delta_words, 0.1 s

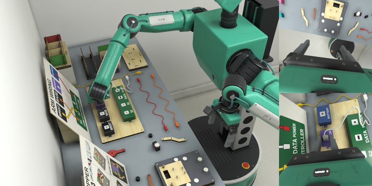R -281 1081 1168, -19 77 61, 95 -1 31, 29. L 243 882 745, -12 99 -4, -32 0 95, 109. Base. Camera 1143, -4 67 74, 100 6 0

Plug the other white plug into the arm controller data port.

R right 4 up 19 near 13 tipaway 0 L left 13 down 1 away 22 tipaway 1 ccw 3 tipright 2 close 40 B500500500
